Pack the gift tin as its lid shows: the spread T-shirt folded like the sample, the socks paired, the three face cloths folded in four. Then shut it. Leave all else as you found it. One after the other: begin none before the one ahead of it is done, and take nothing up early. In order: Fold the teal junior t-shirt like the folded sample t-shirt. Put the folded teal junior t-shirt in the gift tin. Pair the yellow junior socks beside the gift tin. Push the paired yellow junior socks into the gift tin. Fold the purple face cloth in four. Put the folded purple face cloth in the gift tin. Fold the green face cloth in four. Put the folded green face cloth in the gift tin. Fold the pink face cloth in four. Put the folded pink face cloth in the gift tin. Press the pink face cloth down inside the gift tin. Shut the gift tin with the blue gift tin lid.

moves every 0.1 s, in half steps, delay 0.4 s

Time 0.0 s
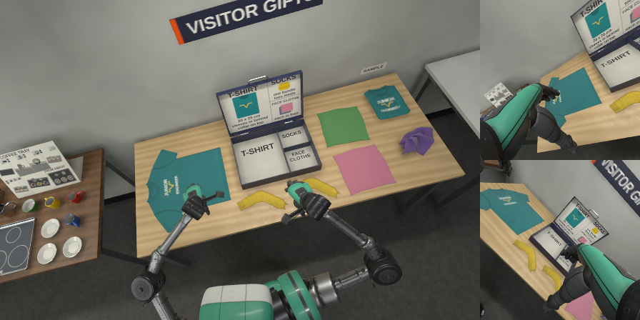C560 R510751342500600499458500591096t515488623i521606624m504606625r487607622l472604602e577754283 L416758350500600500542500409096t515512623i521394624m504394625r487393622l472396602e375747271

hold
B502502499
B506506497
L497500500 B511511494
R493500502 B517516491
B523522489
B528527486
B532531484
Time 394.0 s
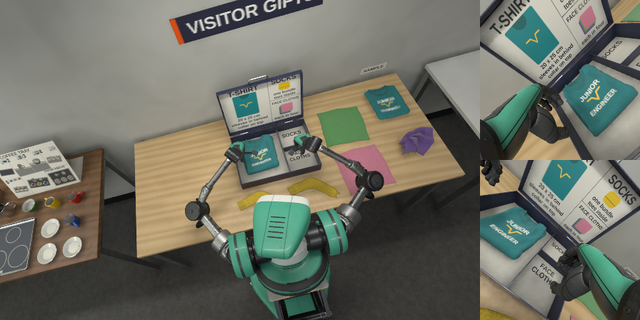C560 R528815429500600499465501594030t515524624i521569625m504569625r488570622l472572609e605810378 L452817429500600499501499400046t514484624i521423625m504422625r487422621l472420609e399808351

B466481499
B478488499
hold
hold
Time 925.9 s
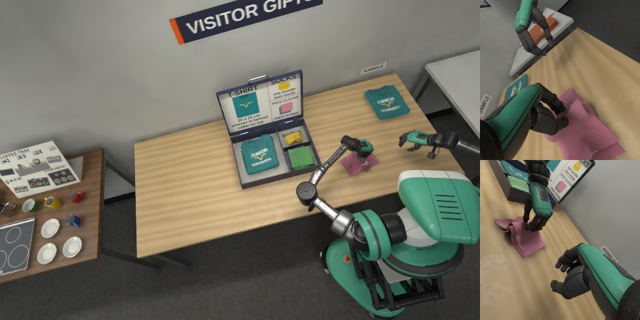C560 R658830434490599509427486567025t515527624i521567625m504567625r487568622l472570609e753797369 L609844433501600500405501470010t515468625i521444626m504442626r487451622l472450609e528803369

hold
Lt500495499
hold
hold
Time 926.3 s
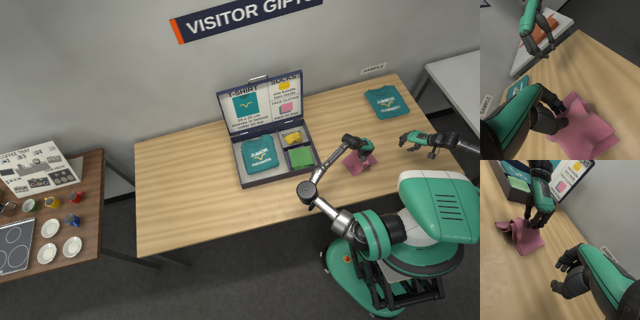C560 R659830434490599509427486567025t515527624i521567625m504567625r487568622l472570609e753797369 L609841433500600500405500470010t515468626i521444626m504442626r487451622l472450609e528802369

L500494500
L498488499
L497480497502498501500
L497476497502496501500
L496472499500496500500
L495470496500496500500
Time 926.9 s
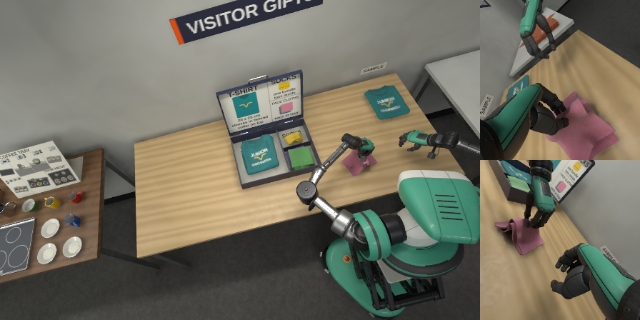C560 R658830434490599509427486567025t515527624i521567625m504567625r487568622l472570609e753797369 L609840433500600500405500470010t515468626i521444626m504442626r487451622l472450609e528802369

L495468496500496500500
L495466496500494500500
L496466499
L495470496500496500500
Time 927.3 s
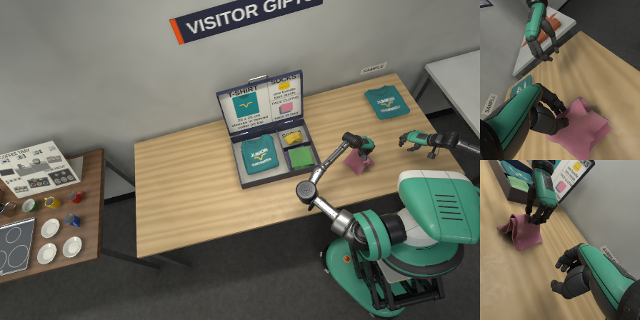C560 R659830434490599509427486567025t515527624i521567625m504567625r487568622l472570609e753797369 L608835433500600500406500467010t515468626i521444626m504442626r487451622l472450609e527800369

L497474497498496499500
L497476497500496500500e497484497
L498482499e497484497
L498486499500498500500
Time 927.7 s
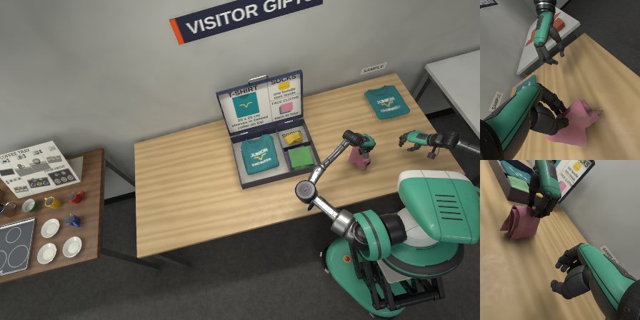C560 R659830434490599509427486567025t515527624i521567625m504567625r487568622l472570609e753797369 L607828432500600500407500464010t515469626i521444626m504442626r487451622l472450609e526797368

hold
hold
hold
hold
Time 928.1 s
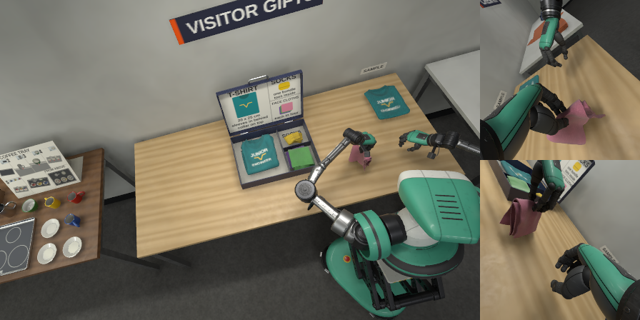C560 R659830434490599510427486567025t515527624i521567625m504567625r487568622l472570609e753796369 L607824432500600500408500462010t515469626i521444626m504442626r487451622l472450609e526794368

hold
hold
hold
hold
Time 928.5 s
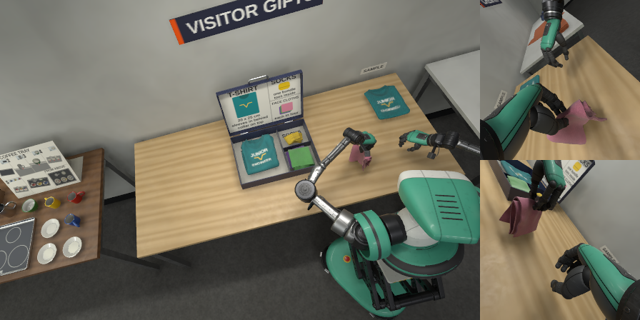C560 R658830434490599509427486567025t515527624i521567625m504567625r487568622l472570609e753796369 L607823432500600500408500461010t515469626i521444626m504442626r487451622l472450609e526794368

hold
hold
hold
hold
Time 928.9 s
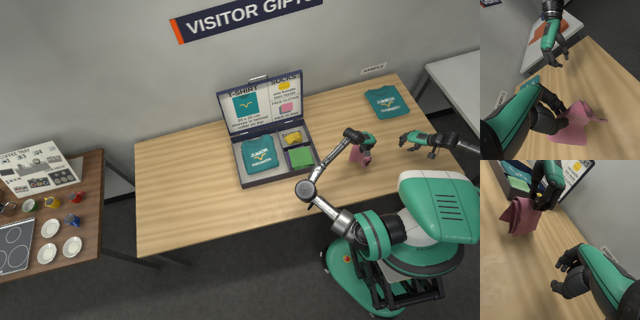C560 R658830434490599509427486567025t515527624i521567625m504567625r487568622l472570609e753796369 L607823432500600500408500462010t515469626i521444626m504442626r487451622l472450609e526794368

hold
hold
hold
hold
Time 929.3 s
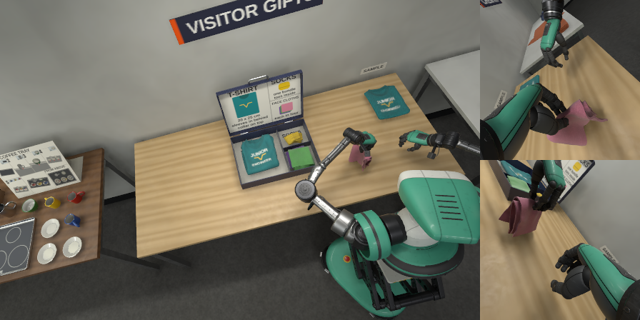C560 R659830434490599509427486567025t515527624i521567625m504567625r487568622l472570609e753796369 L607823432500600500408500462010t515469626i521444626m504442626r487451622l472450609e526794368

hold
hold
hold
hold
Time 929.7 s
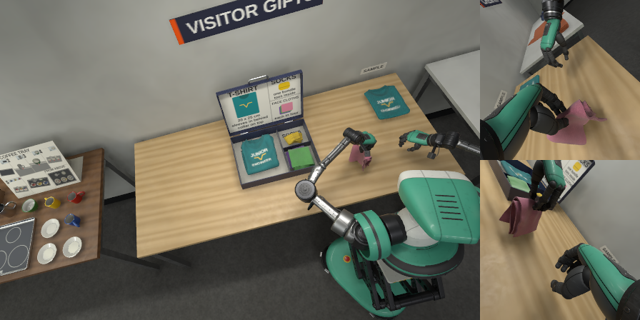C560 R659830434490599509427486567025t515527624i521567625m504567625r487568622l472570609e753796369 L607823432500600500408500462010t515469626i521444626m504442626r487451622l472450609e526794368

hold
R498500499500498500500 L497498497500496500500
R497498500 L494498495500492500500
R494498501 L489496491500488500500
R492498501502498501500 L488494490500486500500
R490498499 L483494489500482500500
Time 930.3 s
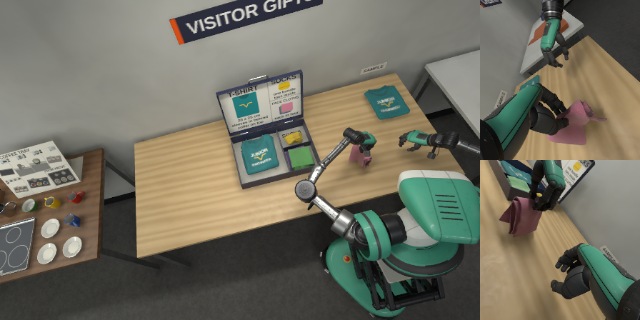C560 R658830434490599509427486567025t515527624i521567625m504567625r487568622l472570609e753797369 L607823432500600500408500461010t515469626i521444626m504442626r487451622l472450609e526794368

R490498499500498500500 L482494487500480500500
R489496501500498500500 L480496486500478500500
R487496503500496500500 L482496487500478500500
R486496501 L482496487500478500500
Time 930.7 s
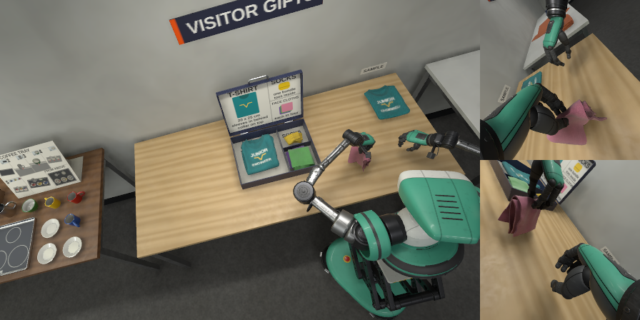C560 R657829434489599510426486566025t515527624i521567625m504567625r487568622l472570609e752798370 L604823430500600500412500453010t515469626i521444626m504442626r487451622l472450609e523794364

R486498501500498500500 L481494489500480500500
R483498502500498500500 L479496488499480502500
R483498502500498500500 L479496488499478502500
R482496500500496500500 L479496488500478500500
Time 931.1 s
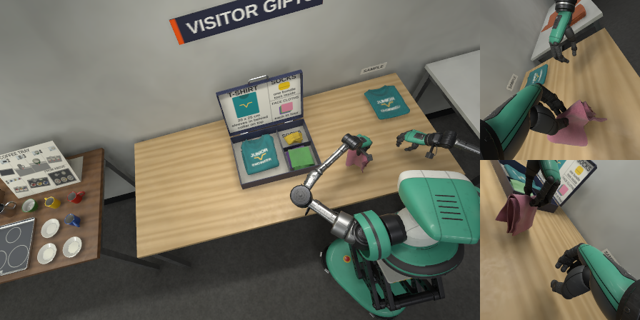C560 R655829435489599509425486564025t515527624i521567625m504567625r487568622l472570609e750800373 L600822428500600500421500439010t515469626i521444626m504443626r487451622l472450609e519793360

R482496500500496500500 L481496489500480500500
R480496502498496499500 L481496489500480500500
R480496502498496499500e484508523 L479498488500478500500
R480496502498496499500 L479498488500478500500
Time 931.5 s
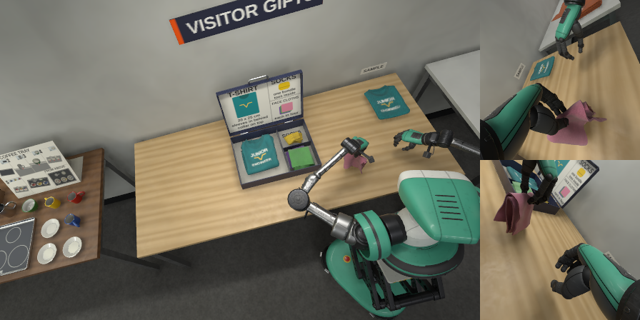C560 R651829435489599509424486563025t515527624i521567625m504567625r487568622l472570609e748803377 L596821425499600500431500428010t515469626i521444626m504443626r487451622l472450609e516792355

R477494502501496498500 L479498488500478500500e490492481
R476494501501494498500 L481496489500480500500e491490482
R476496501 L479496488499480502500e491492482
R475496502498496499500 L479496488500480500500e493494481
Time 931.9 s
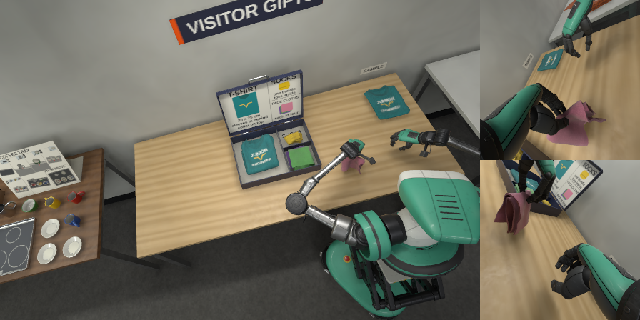C560 R647828435490599508422487561025t515527624i521567625m504567625r487568622l472570609e745806382 L591821423500600500443500418010t515469626i521444626m504443626r487451622l472450609e513791351

R472496503498496499500 L478498489500478500500
R471496504500496500500 L475498489500478500500
R469496503500496500500 L475498489500478500500
R467496502498494499500 L474498491500480500500
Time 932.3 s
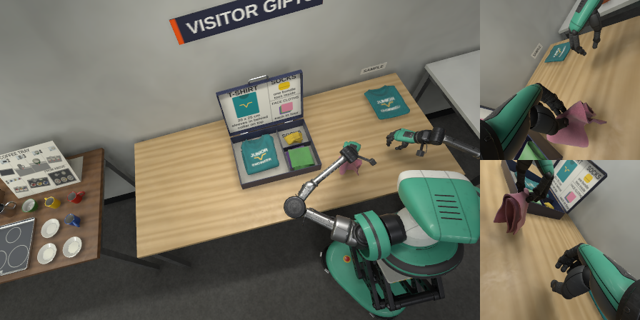C560 R642827436490599508420488558025t515527624i521567625m504567625r487568622l472570609e740808387 L587820420499600500456500410010t515469626i521444626m504443626r487451622l472450609e511789346

R466496503 L472498490499480502500
R465498505500496500500 L466498490499478502500
R463498503500494500500 L464498491500478500500
R458498504500494500500 L459500489500480500500
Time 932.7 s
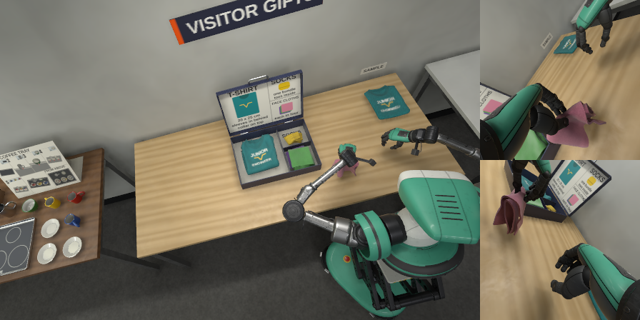C560 R636826436491599506418489556025t515527624i521567625m504567625r487568622l472570609e734810392 L582820418500600500472500404010t515468626i521444626m504443626r487451622l472450609e509789342

R452498504500494500500 L454500490500480500500
R446500505498494499500 L448500491500478500500
R442498507500494500500 L444500489500478500500
R440498507500494500500 L441500490500480500500
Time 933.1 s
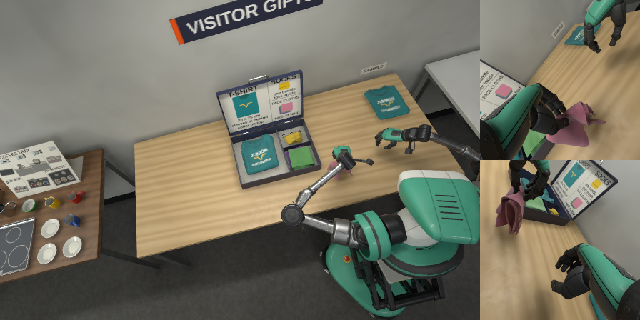C560 R628826437491599505415490552025t515527624i521567625m504567625r487568622l472570609e727812398 L575820416500600500487500401010t515468626i521444626m504443626r487451622l472450609e507789337

R441498505 L439498488499480502500
R441498505500496500500 L441498490497480500500
R444500505501496498500 L444498489497482500500
R445500504500496500500e453492518 L445500494497488500500
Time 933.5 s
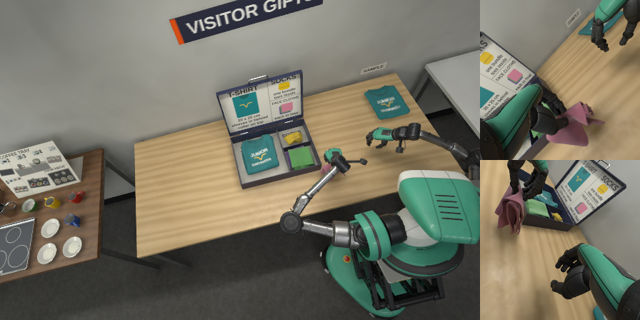C560 R616826438492600504413491549025t515527624i521567625m504567625r487568622l472570609e715813404 L563820414500600500502500400009t515468626i521444626m504443626r487451622l472450609e505790328

R446500502502496501500 L444500495497492500500
R446498502 L444500498496494499500
R446498502502498501500 L447500498496496499500
R453498500500498500500 L452500499497496500500
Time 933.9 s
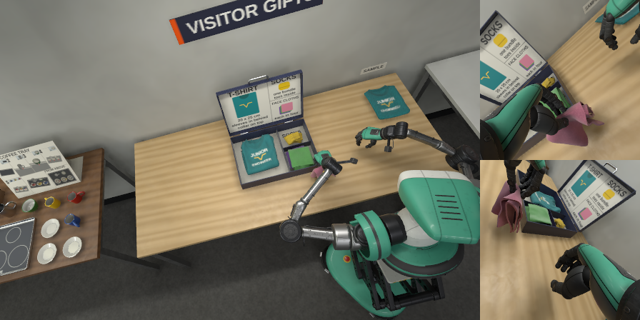C560 R604826439493600504411492546025t515527624i521567625m504567625r487568622l472570609e704813408 L551820412500600499516499401009t515468626i521444626m504443626r487451622l472450609e504790321

R462500499500498500500 L459500499497496500500
R472498500 L472500500
R482498500 L482500500500498500500
R490498499 L490500499500498500500
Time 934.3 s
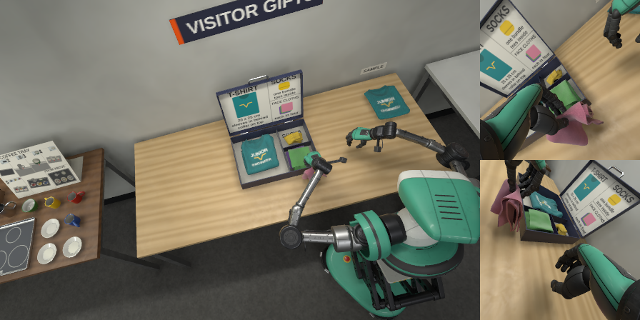C560 R592826440492600504411491544025t515527624i521567625m504567625r487568622l472570609e694811411 L540820411501600496519496402009t515468626i521444626m504443626r487451622l472450609e504790316

hold
hold
hold
R502500501500498500500 L500498500
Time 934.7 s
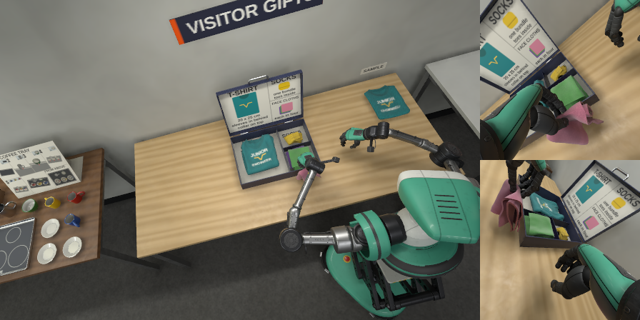C560 R587825440493600504410492543025t515527624i521567625m504567625r487568622l472570609e690811411 L534820411501600495521495402009t515468626i521444626m504444626r487451622l472450609e504790314

hold
R501500498
hold
hold
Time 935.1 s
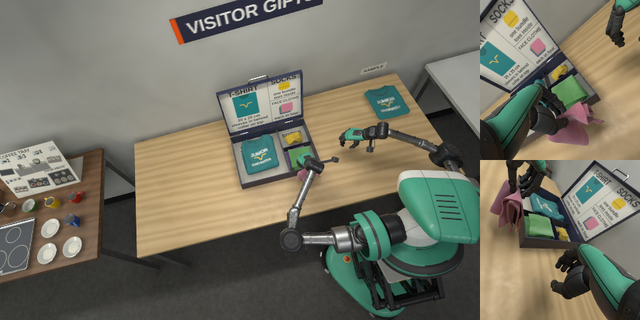C560 R587826440492600504410491543025t515527624i521567625m504567625r487568622l472570609e690811411 L533820411501600495522495403009t515468626i521444626m504444626r487451622l472450609e504790314

hold
hold
hold
L500502500498500499500
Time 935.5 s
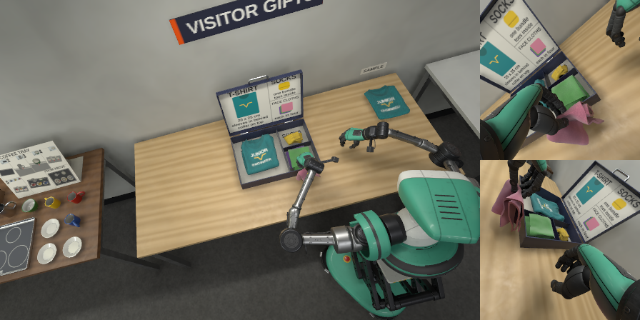C560 R587826440492600504410491542025t515527624i521567625m504567625r487568622l472570609e690811411 L533820411501600495522495402009t515468626i521444626m504444626r487451622l472450609e504790314

L500504503
L499508504496500499500
L498510506493500499500
L498512509491500498500
L499512510491500498500
L497512510493498499500e500494518
L495512512493500499500
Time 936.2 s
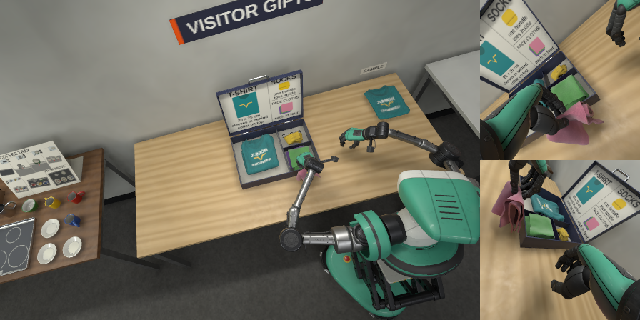C560 R587826440492600504410491542025t515527624i521567625m504567625r487568622l472570609e690811411 L533822412502600492521492403009t515468626i521444626m504444626r487451622l472450609e504791316

L497508513493500499500
R500500500 L498510514491500498500
L497508516493500499500
L496506517493500499500
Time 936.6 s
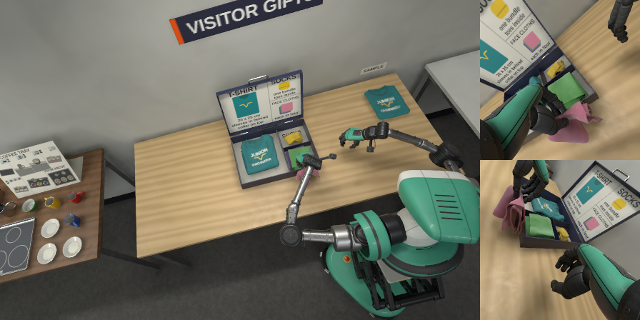C560 R587826440492600504410491542025t515527624i521567625m504567625r487568622l472570609e690811411 L533824414503599486522486403009t515468626i521444626m504444626r487451622l472450609e504790320

L495504519493500499500
L496506520494500498500
L496506523494500498500
L495504525493500499500
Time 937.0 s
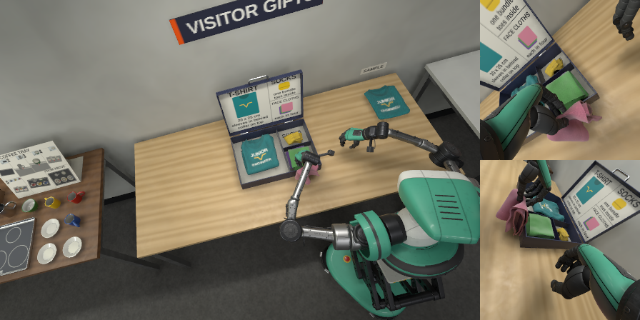C560 R587826440492600504410491542025t515527624i521567625m504567625r487568622l472570609e690811411 L532826417504598481521480404009t515468626i521445626m504444626r487451622l472450609e505790325

L495504525493500499500
L495504525496500499500
L495504525496500499500
L495504525493500499500
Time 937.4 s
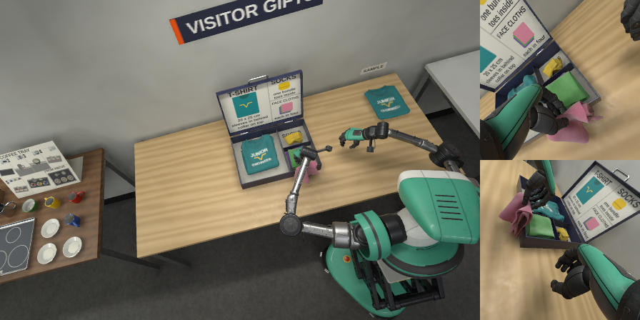C560 R587826440492600504410491542025t515527624i521567625m504567625r487568622l472570609e690811411 L531828421506597476521475405009t515468626i521445626m504444626r487451622l472450609e506791332

L496506523493500499500
L495506522493500499500
L493506520493500499500
L495504522493500499500
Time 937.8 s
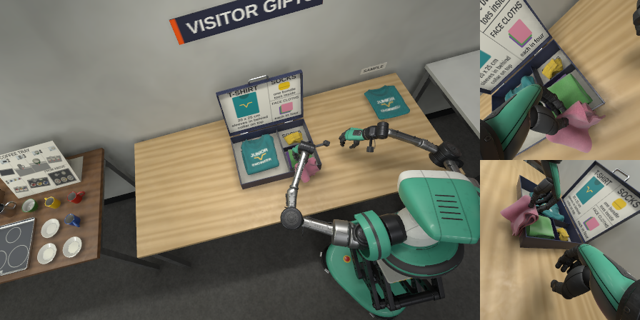C560 R587826440492600504410491542025t515527624i521567625m504567625r487568622l472570609e690811411 L530829426506596471521470407009t515468626i521445626m504444626r487451622l472450609e508791339

L496504523493500499500
L496506523491500498500
L495506522491500498500
L495506522493500499500
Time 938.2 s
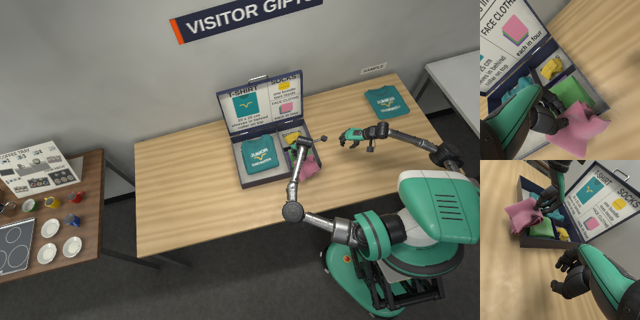C560 R587826440492600504410491542025t515527624i521567625m504567625r487568622l472570609e690811411 L529830431507594465520465409009t515468626i521445626m504444626r487451622l472450609e510791345

L496504517493500499500
L497504516
L498502512497500500500
L498502509497500500500
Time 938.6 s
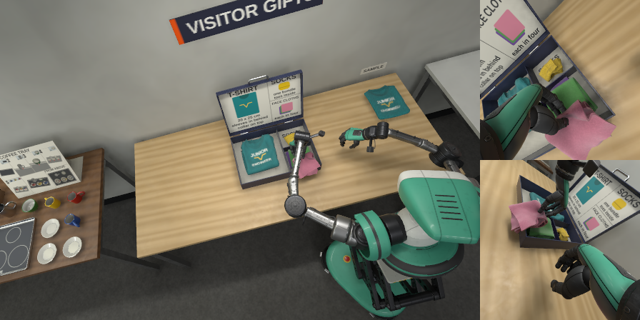C560 R587826440492600504410491542025t515527624i521567625m504567625r487568622l472570609e690811411 L528831435509591459520458411009t515468626i521445626m504444626r487451622l472450609e514791352

hold
hold
hold
hold
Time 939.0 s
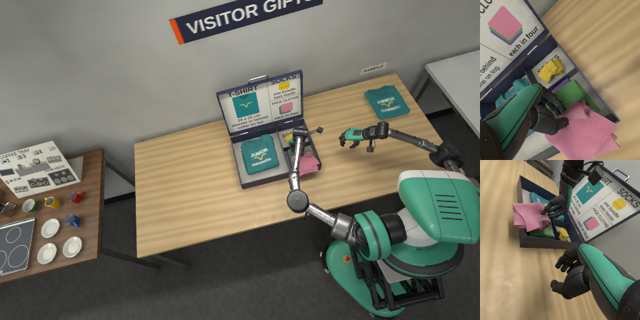C560 R587826440492600504410491542025t515527624i521567625m504567625r487568622l472570609e690811411 L527832438509589456519455413009t515468626i521445626m504444625r487451622l472450609e516791356

L499500502498498499500
L498502506
L499504510498500499500e507492511
L498504514497502500500
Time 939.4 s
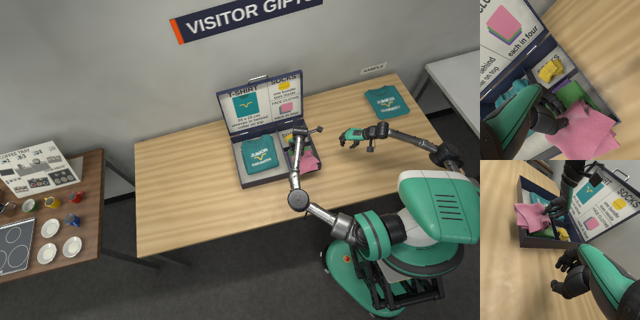C560 R587826440492600504410491542025t515527624i521567625m504567625r487568622l472570609e690811411 L527832439509589456519455413009t516468626i521445626m504444625r487451622l472450609e516791356

L497504516497500500500
L496506517497500500500
L496508517497500500500
L497506519497500500500
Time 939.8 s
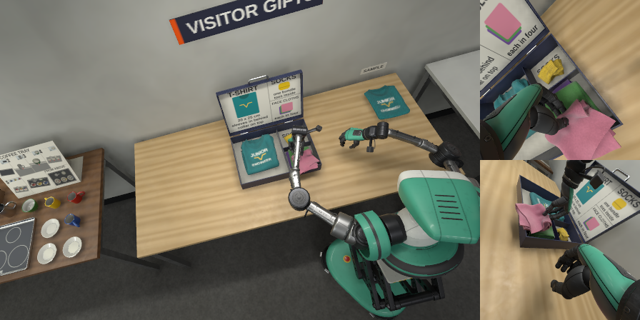C560 R587826440492600504410491542025t515527624i521567625m504567625r487568622l472570609e690811411 L527833441510588454519453414009t516468626i521445626m504444625r487451622l472450609e518790359

L497506519497500500500
L496506520498500499500
L495506519
L496504517500500500500
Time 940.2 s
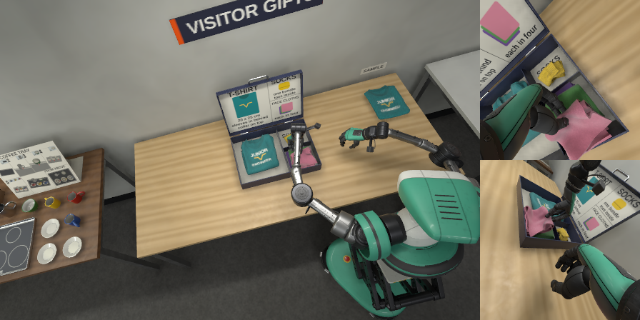C560 R587826440492600504410491542025t515527624i521567625m504567625r487568622l472570609e690811411 L526835444510587452519451415009t516468626i521445626m504444625r487451622l472450609e522790363

L496504517
L496504517
L497504516
L498504514
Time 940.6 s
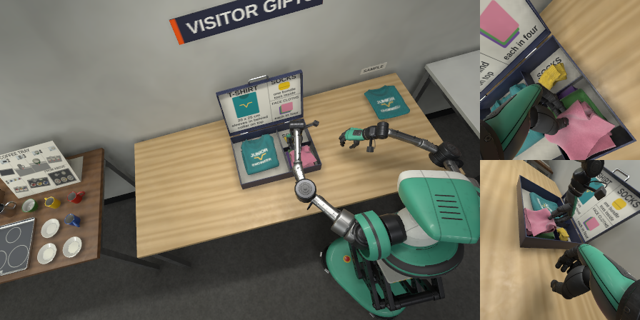C560 R587826440492600504410491542025t515527624i521567625m504567625r487568622l472570609e690811411 L525836448511587451519450416009t516468626i521445626m504444625r487451622l472450609e526790368

L498502512
L499500507
hold
hold
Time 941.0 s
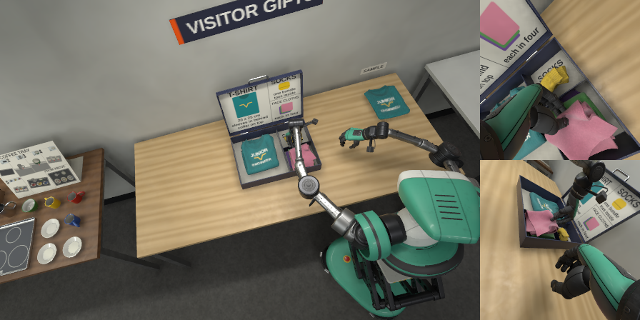C560 R587826440492600504410491542025t515527624i521567625m504567625r487568622l472570609e690811411 L524837452511587451519450416009t516468626i521445626m504444625r487451622l472450609e530790371

hold
Rt504502500i500504501m500501500
Rt528514497i501523500m500513504r500505501
Rt547533485i503549492m500540503r499524502l497510500
Rt545550469i505559480m500568489r497553493l492527496
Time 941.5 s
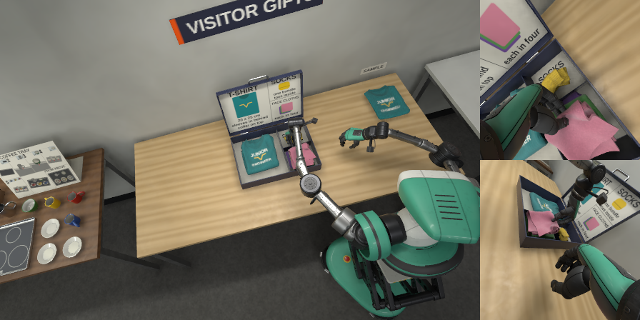C560 R587826440492600504410491542025t515527624i521567625m504567625r487568622l472570609e690811411 L524837453511587451519450415009t516468626i521445626m504444625r487451622l472450609e531790373

Rt520557458i504547476m501563479r496563480l489544483
Rt495546464i503527480m501543475r497548476l492536481
Rt487526480i501512488l496524482
Rt491508495i499501499m500506495
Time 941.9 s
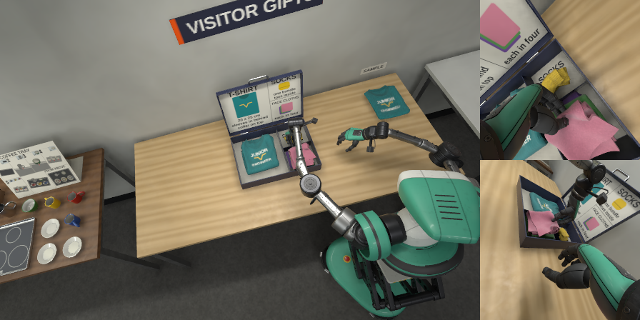C560 R587826440492600504410491542040t562557611i524615619m503609628r486595624l469582609e690811411 L524837453511587451519450415009t516468626i521445626m504444625r487451622l472450609e531790373

Rt497494505i493479518m499478515r500494505l500503497
Rt494479512i490444529m499430520r502454521l502479514
Rt482466511i493420522m501401486r505411502l510438512
Rt468459501i498431507m503422456r507412463l516423483
